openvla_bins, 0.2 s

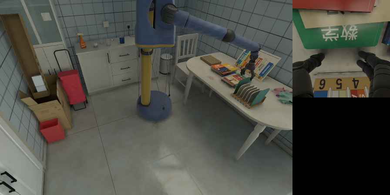R 1195 -252 1843, 16 70 69, -31 -63 71, 99, tips 0 -62 177, 15 60 178, -15 60 178. Base. Camera 1754, 1 -77 -64

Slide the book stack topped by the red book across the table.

116 135 127 128 128 128 167 128 128 128 128 128 128 128 128 128 128 128 128
